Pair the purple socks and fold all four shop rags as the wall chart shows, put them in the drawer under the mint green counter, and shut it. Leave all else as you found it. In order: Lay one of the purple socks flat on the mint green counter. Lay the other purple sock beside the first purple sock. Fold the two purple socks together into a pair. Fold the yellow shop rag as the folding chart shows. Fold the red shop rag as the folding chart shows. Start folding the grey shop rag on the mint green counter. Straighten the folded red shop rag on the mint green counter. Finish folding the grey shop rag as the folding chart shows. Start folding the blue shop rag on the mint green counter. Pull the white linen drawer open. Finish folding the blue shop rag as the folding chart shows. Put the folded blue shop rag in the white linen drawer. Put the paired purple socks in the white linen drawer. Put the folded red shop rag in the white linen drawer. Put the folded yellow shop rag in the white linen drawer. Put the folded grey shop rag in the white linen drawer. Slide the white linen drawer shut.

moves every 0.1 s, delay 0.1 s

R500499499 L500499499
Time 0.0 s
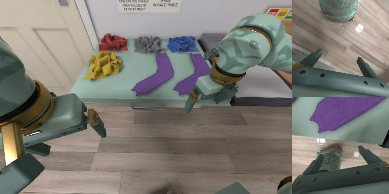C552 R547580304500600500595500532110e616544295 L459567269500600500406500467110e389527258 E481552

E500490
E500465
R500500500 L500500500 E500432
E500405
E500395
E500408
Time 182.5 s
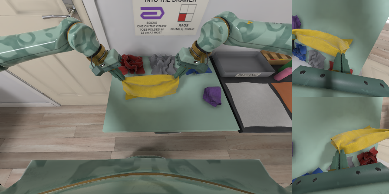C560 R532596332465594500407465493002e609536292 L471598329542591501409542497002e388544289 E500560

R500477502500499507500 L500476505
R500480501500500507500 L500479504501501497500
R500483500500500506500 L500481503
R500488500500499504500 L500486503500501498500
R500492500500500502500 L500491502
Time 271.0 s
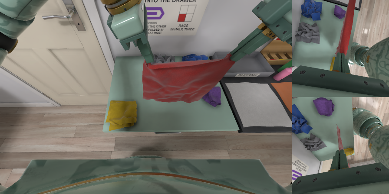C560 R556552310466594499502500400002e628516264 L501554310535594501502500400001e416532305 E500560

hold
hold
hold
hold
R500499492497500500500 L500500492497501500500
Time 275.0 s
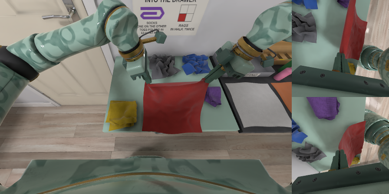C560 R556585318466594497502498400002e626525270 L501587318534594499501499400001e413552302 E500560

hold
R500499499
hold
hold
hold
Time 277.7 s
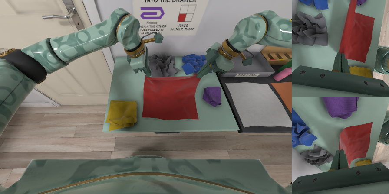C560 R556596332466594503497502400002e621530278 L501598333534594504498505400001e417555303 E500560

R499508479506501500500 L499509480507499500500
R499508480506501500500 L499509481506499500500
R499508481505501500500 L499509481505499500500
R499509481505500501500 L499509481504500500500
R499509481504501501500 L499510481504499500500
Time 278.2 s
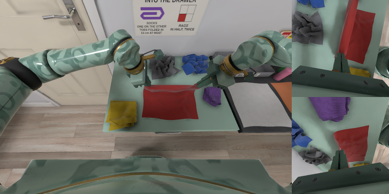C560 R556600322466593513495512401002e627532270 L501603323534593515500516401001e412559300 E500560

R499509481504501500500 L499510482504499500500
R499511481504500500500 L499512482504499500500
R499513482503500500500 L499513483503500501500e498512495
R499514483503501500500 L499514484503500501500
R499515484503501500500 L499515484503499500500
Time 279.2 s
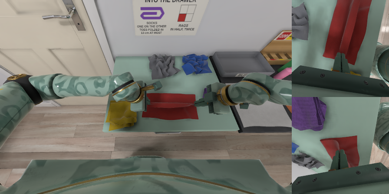C560 R556615306466591523493522403002e632539259 L500618308534591524501525403001e409569294 E500560

R500513495e499501503 L499513495
R499507497 L499507498
L500503499
hold
hold
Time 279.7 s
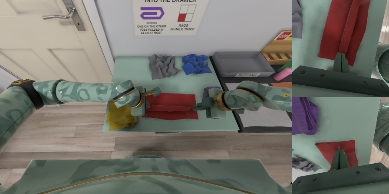C560 R555620305466591523493522403002e631540260 L500623306534591524501525403001e409573292 E500560

hold
hold
L500499500
hold
L500499500
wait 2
R500501498 L500501498
R500503496499500500500 L500503496499500500500
R500505494498499500500 L499505494498500500500
R500506493497499500500 L499506493497500500500
R500506493 L499506493
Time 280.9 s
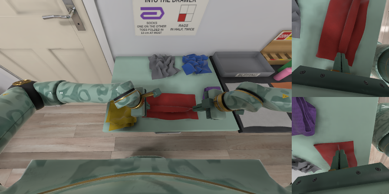C560 R555621303466592521493520402002e631541260 L500624305534591523501523403001e409573292 E500560

R500506493498500500500 L500505494498500500500
R500505495 L500504495
R500503496499500500500 L500503497
L500502498
hold
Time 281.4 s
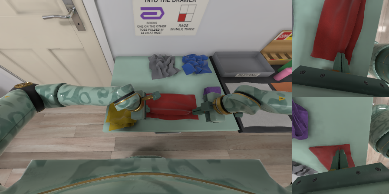C560 R555624301466592518494517402002e631542260 L500626302534592520501520402001e409575291 E500560

hold
R500500500
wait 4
R500499497 L499499498499501500500
R500499495499500500500 L499499495
R500499494 L499499494499500500500
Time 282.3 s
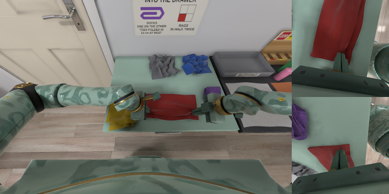C560 R555624300466592518494517402002e631542260 L500626302534592519500520402001e409575291 E500560

R500499495499500500500 L500499494499500500500
R500499497
hold
hold
R500499499500500500514 L500499500500500500515
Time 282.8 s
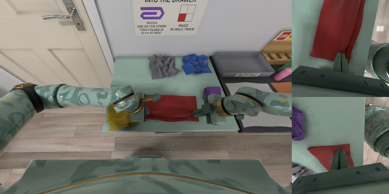C560 R555624298466592517494516401002e632542259 L500626300534592518500519402001e409575291 E500560

R500498499
hold
R500498500 L499498499
R505494500499499499500 L494493499499499500500
R510488500499498498500 L490488500498499500500
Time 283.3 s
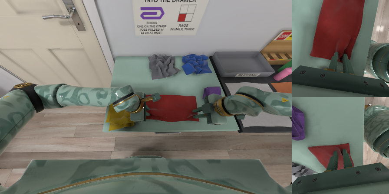C560 R556623298466593516494515401016e632541259 L500625300534592517500518402016e409575291 E500560

R513484500499497497503 L487484500497498500503
R512482499499496497504 L486482500496497499505
R508484499499495496500 L490484502495495499500
R503488499500493496503 L495487504494494500500
R500490499501490496500 L498489506493491500500
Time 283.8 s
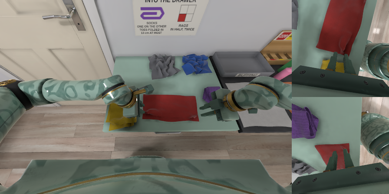C560 R561615298470595513502514401023e634538254 L494618301534593513507512401021e403571290 E500560

R499490498502488495500 L498490508492489500505
R499490497503486495500 L498490511491486501500
R500490496503484495505 L498490513490485501500
R500491496503482495500 L499491514490484501500
R499492496503482495500 L498492515490483502505
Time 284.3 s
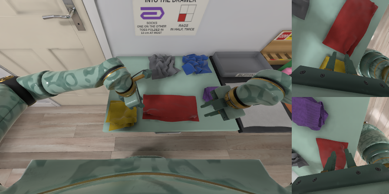C560 R561610296475596510528517405028e633536255 L493613306531595506529496404026e404569292 E500560

R499492497503482495500 L498492515490482502500
R499492497503482495505 L499492514491483502500
R500493496503483496500 L499493514492484503500
R500495496503484496500e498495504 L499494513492485503505
R500496497502486497500e498495504 L500495511493487502500
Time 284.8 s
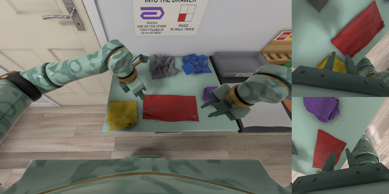C560 R561607295480598509558519420033e633535257 L492609314526596499557483420036e408567295 E500560

R499496498501489497505e498496505 L500496509495489502500
R499497498501492498500e499497503 L499497507497492502500
R500498498501495499500 L499498504498495501500
L500499502
L500499501500499500503
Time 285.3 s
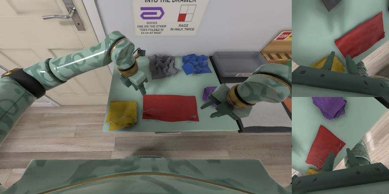C560 R560605294483598508570518431038e632533258 L492608318524597495569479431036e411566297 E500560

hold
hold
hold
hold
R497500500500498499500 L503500500500499501500
R493500500501496499500 L507500500499497502500
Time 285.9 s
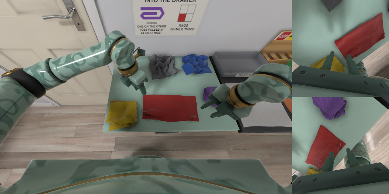C560 R560605294483598508570518431038e632533258 L492608318524597495570479431039e411566297 E500560

R488501500501493498500 L513501501498493503500
R484502500501490497500 L518501501497490504500
R479502500501487496500 L523502501497488505500
R475503499501486495500 L526503501497486506500
R472503498502484495500 L530503502497484506500
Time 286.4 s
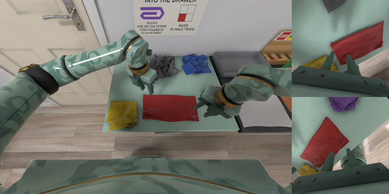C560 R552606294487599507582515444038e627531270 L500609319518598494581482444039e420565300 E500560

R470503497502483495500 L532504502497483507500e539492508
R470504496502482495500 L533505502497482507500e541487508
R471505497501482495500 L532504502498482507500e540488504
R471505498501483495500 L531505502499483506500e540490501
R473505498501484495500 L529506502499485506500e538489499
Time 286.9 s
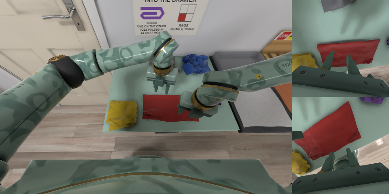C560 R537609292495600507596507473038e609529291 L517611320507599493596491473039e441561304 E500560

R477506498500486496500 L525506502499487505500
R481507499500489497500 L521506501500489504500
R486508499500492498500 L515507500500491503500
R491509499500494499500 L510509500500494502500
R496514499 L505514501
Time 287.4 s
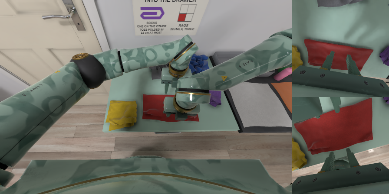C560 R527613292500600507600500493038e592529302 L528615321501600493600499494039e458557302 E500560

R499519499 L502519500e504504497
R500520499 L500520500501500500500e501504498
R500517499 L500517500
R500510500 L500510499
hold
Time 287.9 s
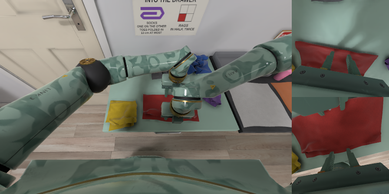C560 R527622292500600507600500495038e589535303 L529624321500600493600500495039e461560300 E500560

hold
L500500500
L500500500
hold
R500502499 L498502500
R500505500 L497505500
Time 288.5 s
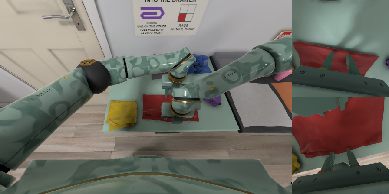C560 R527622292500600507600501495038e589536303 L529624321500600493600500495039e461561300 E500560

R500508500 L497507500
R501509500 L497507500
R501508500 L498507500
R500505500 L499506500500500500497
R500503499 L500504500
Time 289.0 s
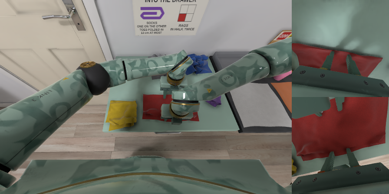C560 R527626292500600507600501494038e589539303 L527628322500600493600500495039e460563300 E500560

R500502499 L500502499
R500502499 L500502499
hold
hold
L500502500500500500503
hold
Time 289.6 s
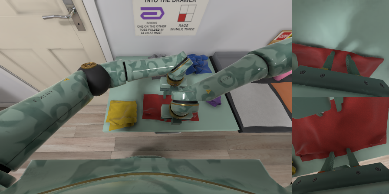C560 R527627292500600507600500494038e589539304 L527629322500600493600500495036e461563300 E500560

hold
L500502499499500499497
hold
hold
hold
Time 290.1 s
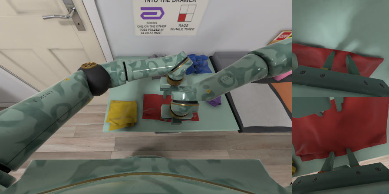C560 R527626292500600507600500494038e589539304 L527629322500600493600500495036e461563300 E500560

R500502499500500500490 L500502499500500500493
R500502499500500500490
R500502500500500500503
hold
R500502500500500500490 L500502500500500499494
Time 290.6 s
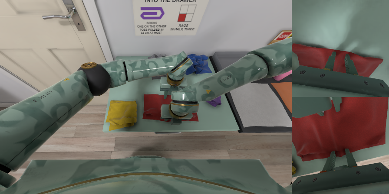C560 R527626292500600507600500494031e589539304 L527629322499600493600500495029e461563300 E500560

R500502500500500500490
R500502500500500500504
hold
R501502500500500500490 L500502499499500500493
R501502500500500500490
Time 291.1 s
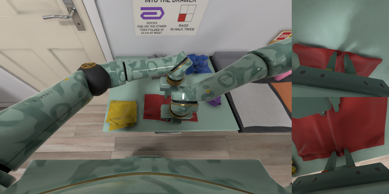C560 R527626292500600507600500494025e589539304 L527629322500600494600500495017e460563300 E500560

hold
R500502499500500500504
R500502499500500500496 L501502499500500500494
hold
hold
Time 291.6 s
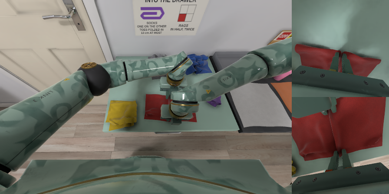C560 R527626292500600507600500494012e589539304 L527629322500600493600500495011e461563300 E500560

L500502500
R500502500500500500495 L500502500500500499496
hold
L500502499500500500503
hold
L500502500499500500495
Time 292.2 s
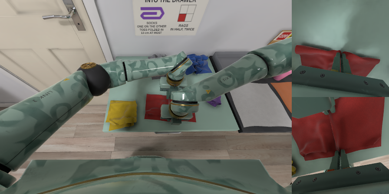C560 R527626292500600507600500494006e589539304 L528629322500600494600499495005e461563300 E500560

R500502500500500500490
L500502499500500500500
hold
hold
hold
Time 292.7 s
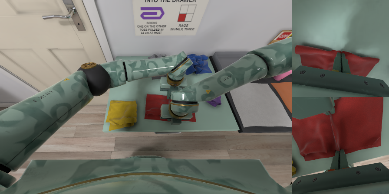C560 R527626293500600508600500494003e589539304 L528629322500600493600500495002e461563300 E500560

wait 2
R501499499499498500500 L499498500500498500500
R501495499499497500500 L499494500500497500500
R500489499499496500500 L500488500500497500500
R499484499500496500500 L500484499500497500500
R499479500 L500479500500498501500
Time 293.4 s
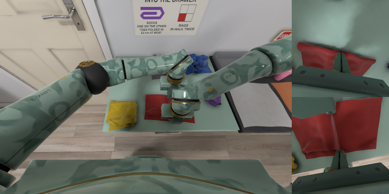C560 R527623292500600507600500499002e589537303 L527625322500600493600499498002e460562300 E500560

R499475502 L499475502
R499470504499500501500 L499470503499500501500
R498467505 L498467504499500502500
R497465506500500502500 L497465506500500502500
R496465508500500502500 L496465507500500503500
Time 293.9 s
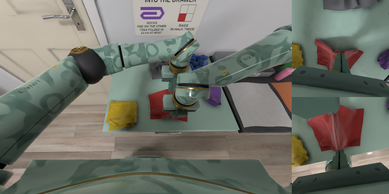C560 R526608294498600507600502500002e592527302 L527611323498600493600502500002e459553303 E500560

R492464512500500504500 L492463511500500504500
R487463516500500505500 L488462515500500505500
R481463520500500507500 L482462520500501507500
R478464522500500508500 L479464521500501508500
R481470519500500507500 L481470518500500507500
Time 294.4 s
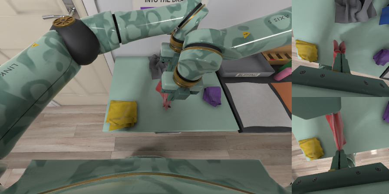C560 R520589302489599507599511500002e595517298 L520592331489599493599511499002e460538305 E500560

R486479514500500505500 L486479513500500506500
R492489507500500503500 L492489507
hold
R500500500
hold
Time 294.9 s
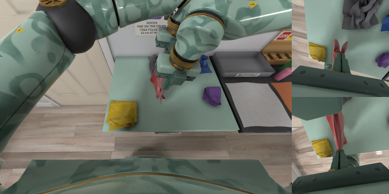C560 R515582307483598507599517500002e594515298 L515584336483598493599517499002e462529304 E500560

hold
hold
L500500499
hold
L499500499
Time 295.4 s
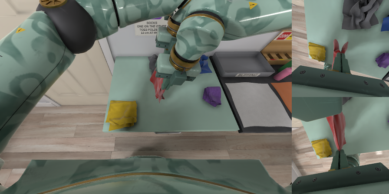C560 R515582307483598507599517500002e595515298 L515584336483598493599517499002e462530304 E500560

hold
hold
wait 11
R494499501500500502500 L495499501500500501500
R488499503501500503500 L488499503501500503500
R478499507501499504500 L479499507501500504500e490500504
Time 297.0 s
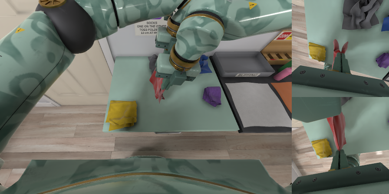C560 R514582307482598507598518500002e594515298 L515584336482598493598518499002e461530305 E500560

R469499510501499506500 L470499510501500506500
R462499512501500507500 L462499512501500507500
R457498513502500509500 L456498514501500509500
R453498514502500509500 L453498514501501509500
R451498515502500510500 L451498515501501509500
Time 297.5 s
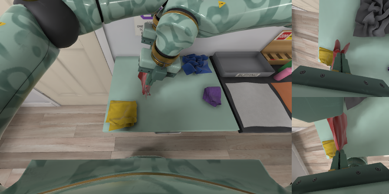C560 R498582312473596508596527501002e584518303 L499584341472596495596528500002e452527307 E500560

R451498514502500509500 L453498514501500509500
R452499512501499509500 L454498513501500508500
R453500510501499508500 L454500511500500508500
R451501510501500508500 L450501511500500507500
R447503510501500508500 L447503511500500507500
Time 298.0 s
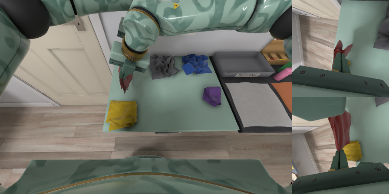C560 R473581319459591509591541502002e567524308 L474584349458591496591542499002e439523307 E500560

R444504510501500508500 L445504510500500507500e469501498
R445506509501500508500 L447506509500500507500
R451507508501500507500 L452507508501500506500
R462508506501500505500 L463508507501500505500
R473510504501500504500 L474510504500500504500
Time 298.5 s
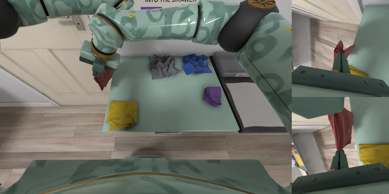C560 R446584324448585509586552502002e546532308 L447586353448586496586552499002e424523306 E500560

R486516501 L486516502
R494522500 L495522501
R498530499 L498530500
R499534499 L499534500
R499532499 L499532500
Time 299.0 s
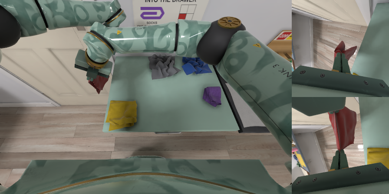C560 R438594325446583509584554502002e538540307 L439596355445584495584555499002e421529306 E500560

R500526499 L501525500
R504518499 L504518499
R509510499 L509511499501500499500
R516506499500499499500 L516506500
R521505499500499498500 L521504500500500498500
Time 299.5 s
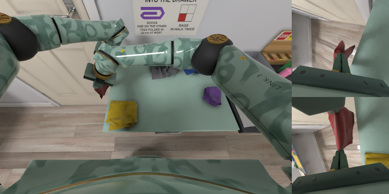C560 R440606325446583510584554502002e539547306 L440609354446584496584554499002e424537307 E500560

R526504500499500498500 L526504499500500498500
R528504500499500498500 L528504499501500498500
R529505499500500497500 L529504500501500498500
R529506499500500497500 L529505500500500497500
R528508499500500497500 L528508500500501497500
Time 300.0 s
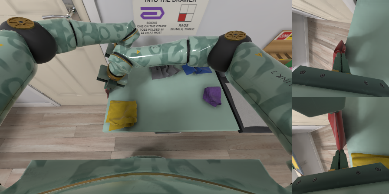C560 R453609326449585509586551503002e550546308 L453611355449586496586551499002e433540308 E500560

R527510500499500497500 L527510500500501497500
R528511500499500496500 L528512500501500496500
R528512499500500496500 L528512500501500496500
R527513499500500496500 L528513499500500496500
R526513499500500495500 L527513499500500495500
